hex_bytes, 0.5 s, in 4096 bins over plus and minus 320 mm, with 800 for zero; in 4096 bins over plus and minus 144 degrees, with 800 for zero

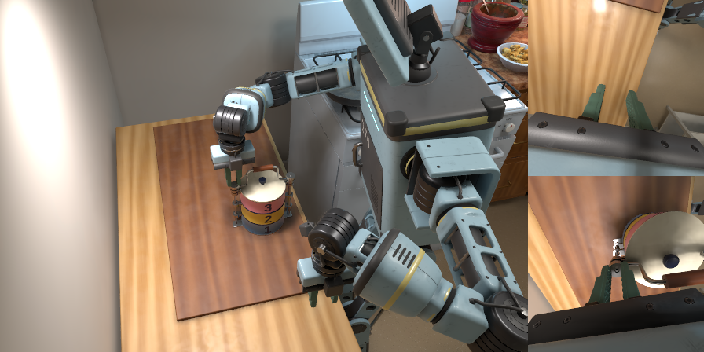R -82 900 925, -1 100 -1, 96 1 28, 16. L 127 835 511, 1 100 0, 98 -1 22, 35. Base. Camera 1097, 0 69 72, 100 0 0

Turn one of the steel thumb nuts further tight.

7FB7FE7FA8048028BEDAC800800800800800800AF2800800800
